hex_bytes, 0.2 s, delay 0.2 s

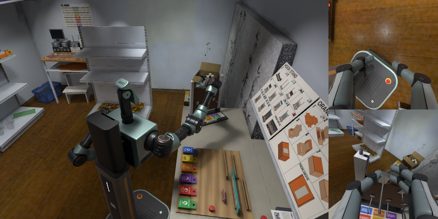R 244 743 1492, -33 42 85, 80 -35 49, 14, tips 0 -10 145, 12 23 147, -12 18 145. L -459 1307 1158, -32 93 -18, 10 22 97, 39, tips 0 29 146, 12 -28 146, -12 -28 147. Base. Camera 1878, -2 55 84, 100 3 0

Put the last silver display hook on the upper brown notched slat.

80080280A800800800FFE800800800800800800800800800800800800800800800AF8800800800800800800800800800800800800
